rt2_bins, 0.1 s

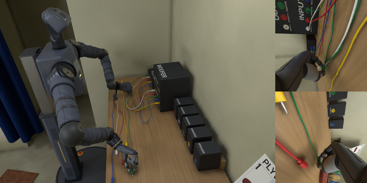R 348 -474 22, -3 -71 -70, 100 -7 2, 0, tips 14 36 124, 16 58 126, 6 44 69, -10 40 61, -21 40 55. L 421 292 23, 12 70 -70, -99 13 -3, 0, tips 14 -37 124, 17 -59 125, 6 -44 69, -10 -40 61, -21 -40 55. Base. Camera 335 -1157 915, 10 84 -53, 98 -16 -7

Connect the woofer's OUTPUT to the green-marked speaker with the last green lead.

0 134 134 135 126 130 140 254 128 126 129 128 130 129 128 128 127 128 128 128 128 128 127 129 125 138 129 130 116 255 128 130 129 128 126 129 128 128 127 128 128 127 128 128 127 128 128 128
